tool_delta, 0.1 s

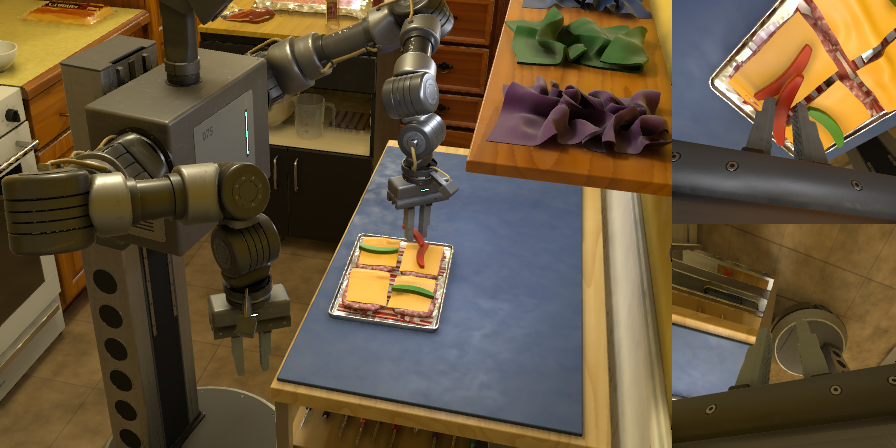R -116 802 945, 0 100 0, -96 0 -29, 26. L 166 837 1384, 1 100 0, -93 1 -37, 19. Base. Camera 916, 1 51 86, 100 -1 0

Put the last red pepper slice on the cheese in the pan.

R500500500 L526547500500500526497 B500500500
